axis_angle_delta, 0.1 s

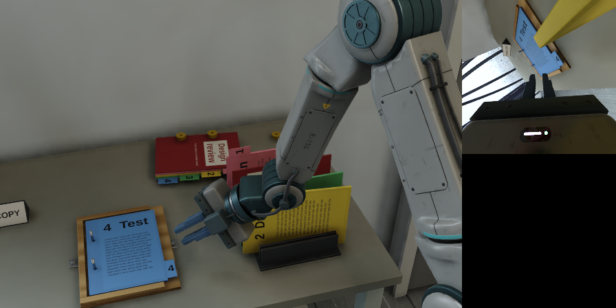R 478 -289 115, 79 -7 -61, -55 35 -76, 14. Base. Camera 319 469 848, 7 -81 -59, -100 -7 -2

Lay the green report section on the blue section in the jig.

position: -0.3 -0.9 1.6; rotation: 0.59 0.72 -0.37 10.9
